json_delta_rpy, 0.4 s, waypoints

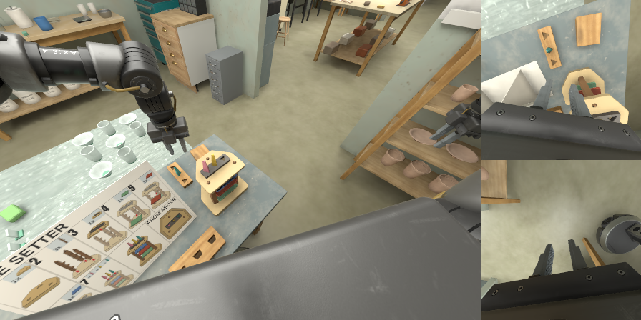R 322 -819 234, 1 1 -100, -85 53 0, 30. L 531 104 225, 0 2 -100, 3 -100 -2, 34. Base. Camera 120 -19 670, 56 -15 -81, -25 -97 0

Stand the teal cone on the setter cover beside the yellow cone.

{"right": {"position": {"x": 0.5, "y": -0.1, "z": -0.4}}, "left": {"position": {"x": 39.1, "y": 56.2, "z": -124.6}, "rotation": {"roll": -0.1, "pitch": -0.5, "yaw": 28.9}}}
